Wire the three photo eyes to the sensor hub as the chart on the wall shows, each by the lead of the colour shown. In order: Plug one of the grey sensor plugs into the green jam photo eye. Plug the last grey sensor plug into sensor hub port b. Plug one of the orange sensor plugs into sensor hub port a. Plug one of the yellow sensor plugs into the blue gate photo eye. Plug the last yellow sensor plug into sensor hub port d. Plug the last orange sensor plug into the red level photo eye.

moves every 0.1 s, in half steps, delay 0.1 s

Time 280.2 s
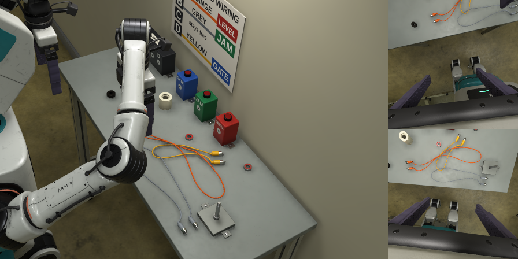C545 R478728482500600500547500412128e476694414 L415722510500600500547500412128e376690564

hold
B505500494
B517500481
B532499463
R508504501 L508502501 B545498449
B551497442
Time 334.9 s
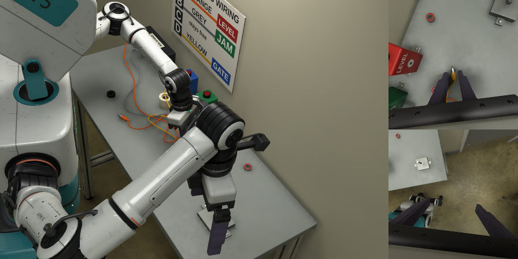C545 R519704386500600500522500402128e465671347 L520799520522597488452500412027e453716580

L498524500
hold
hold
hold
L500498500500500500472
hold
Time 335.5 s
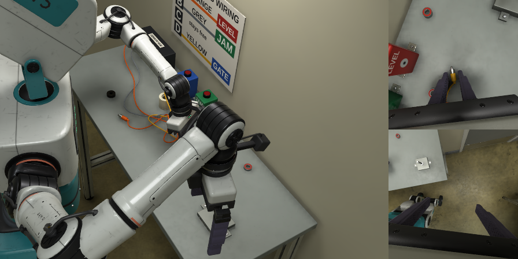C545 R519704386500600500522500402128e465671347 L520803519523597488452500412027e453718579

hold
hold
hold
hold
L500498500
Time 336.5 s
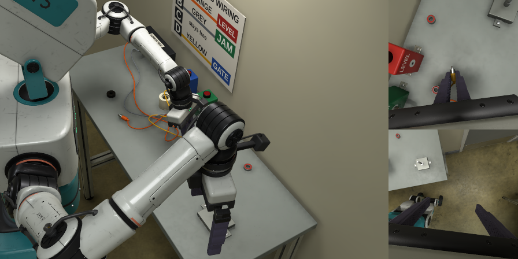C545 R519704386500600500522500402128e465671347 L520794520523597488452500412013e453715580

hold
hold
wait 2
L498470502500496500500
L495440507500492500500
L482430519500488502500
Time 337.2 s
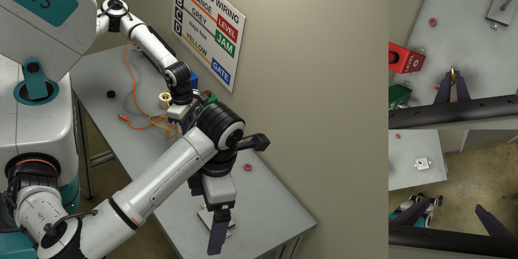C545 R519704386500600500522500402128e465671347 L519789520523597488453500412013e452713581

L467438535501486504500e463468526
L451456552498482502500e443476537
L437478568500480502500
L429492581501476504500
L426498590501474504500
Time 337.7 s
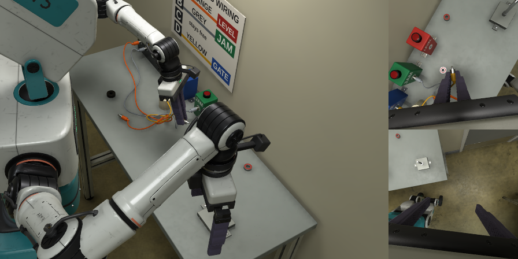C545 R519704386500600500522500402128e465671347 L509775531524597491467500406013e439706589

L429502595501472504500
L431502599501470504500
L436500600501470504500
L436500602503470504500
L438502604502468502500
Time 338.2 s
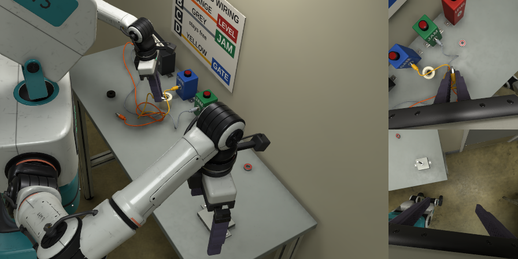C545 R519704386500600500522500402128e465671347 L489775557523597497494499400013e409710598

L438502604502468502500
L440500604502470502500
L446500605502470500500
L459500607502472500500e445514484
L475500607502474500500e470510490
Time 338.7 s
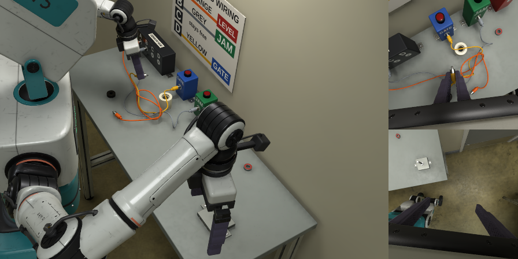C545 R519704386500600500522500402128e465671347 L472775586522597505523499403013e383715595

L500500601502476500500e502506498
L523502592502480500500e527496508
L540510581502482500500
L545524572502482498500
L540548555504484497500
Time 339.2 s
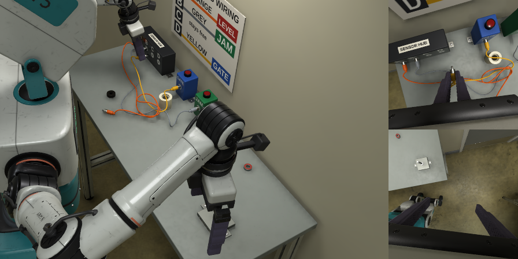C545 R519704386500600500522500402128e464671347 L473776613521597509544499410013e385715595

L530568538504486497500
L517568520
L507554505
L502530500
hold
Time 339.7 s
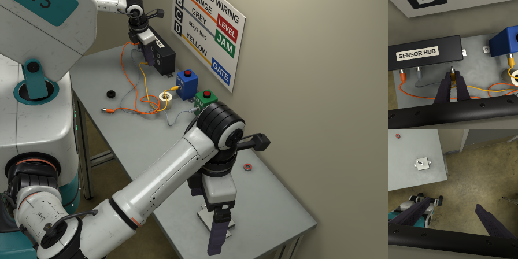C545 R519704386500600500522500402128e464671347 L479791622521597513552500415013e393714597

hold
hold
hold
hold
hold
L508502503
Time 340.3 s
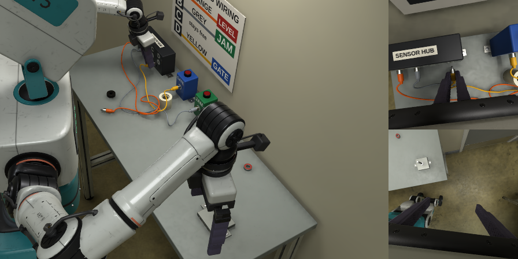C545 R519704386500600500522500402128e465671347 L479793622521597513552500415013e393714597

L515502508
L515500508
L513500508
L515500508
L518500512
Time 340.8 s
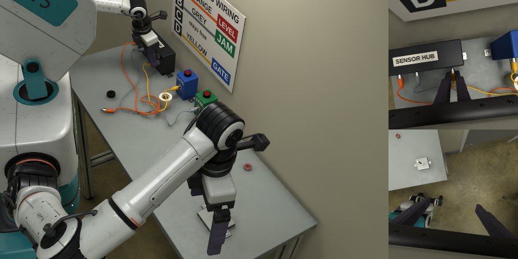C545 R519704386500600500522500402128e465671347 L482793624520597512552500415013e396714598

L522500513
L522500515
L518502512
hold
hold
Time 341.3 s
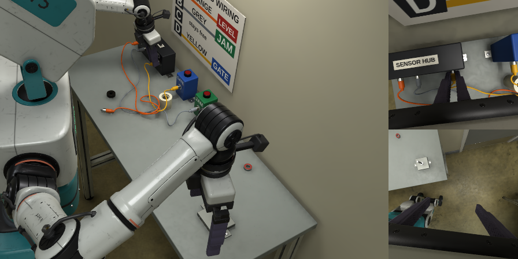C545 R519704385500600500522500402128e465671347 L483793625519598511552500415013e400714598

hold
L522502513
L524502515
hold
hold
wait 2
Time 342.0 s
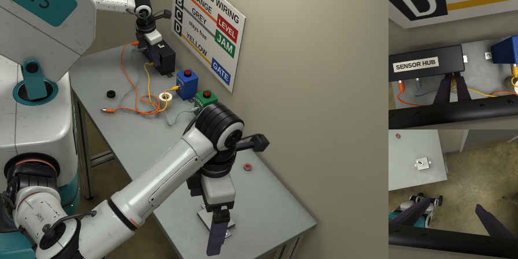C545 R519704385500600500522500402128e465671347 L484793625518598511552500415014e401714598

L507500503
L500500498
L497500496
hold
hold
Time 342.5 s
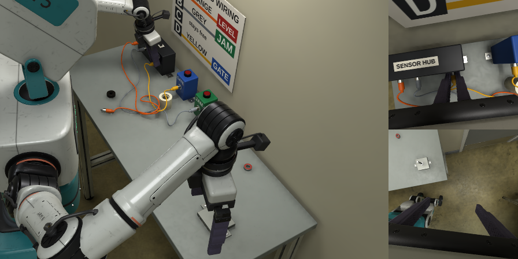C545 R519704386500600500522500402128e465671347 L484793625521597513552500415014e399714598

L498498498500500500514
hold
hold
hold
hold
hold
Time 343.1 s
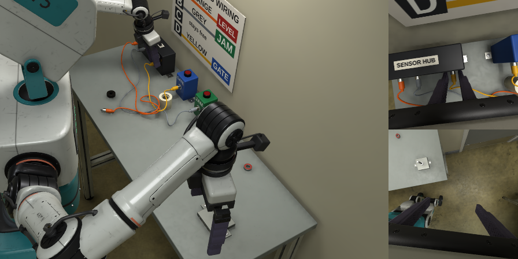C545 R519704386500600500522500402128e465671347 L484793625521597513552500415028e398714598

L497488496498498500500
L492462487498496500500
L482452472496482501500
L469460456490460503500
L464472445487444506500
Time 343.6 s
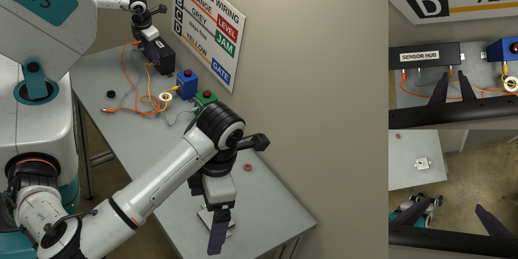C545 R519704386500600500522500402128e465671347 L481785620519597513561498421028e395713597

L462484445487438506500
L464494447489438506500
L464498449489436506500
L467500450491436505500
L469502452491436507500
